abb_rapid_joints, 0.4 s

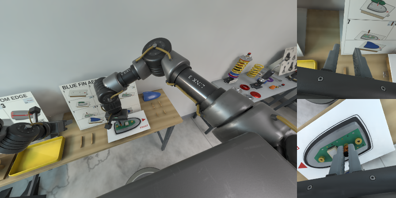R joints 98 -9 -115 91 -64 7 -154, 453 40 74, 0 -1 -100, 27 96 -1, 9. L joints 103 60 -122 133 -41 -43 -46, 513 308 146, 65 -14 -74, -21 -98 0, 28. Torso joints 783. Base. Camera 125 -25 627, 63 -22 -75, -32 -95 0
T_ROB_R: MoveAbsJ [98.0,-9.1,-114.9,91.4,-64.2,7.2,-153.8], vmax, fine, tool0;
T_ROB_R: g_MoveTo 9.3;
T_ROB_L: MoveAbsJ [103.3,59.8,-122.3,133.2,-41.3,-42.6,-45.5], vmax, fine, tool0;
T_ROB_L: g_MoveTo 28.5;
Set_torso [783.5];
Set_base [0.0,0.0,0.0];

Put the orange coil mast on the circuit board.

T_ROB_R: MoveAbsJ [98.2,-9.1,-114.8,91.3,-64.3,7.5,-153.9], vmax, fine, tool0;
T_ROB_R: g_MoveTo 8.0;
T_ROB_L: MoveAbsJ [103.2,59.8,-122.3,133.1,-41.2,-42.5,-45.6], vmax, fine, tool0;
Set_base [0.1,0.0,0.0];
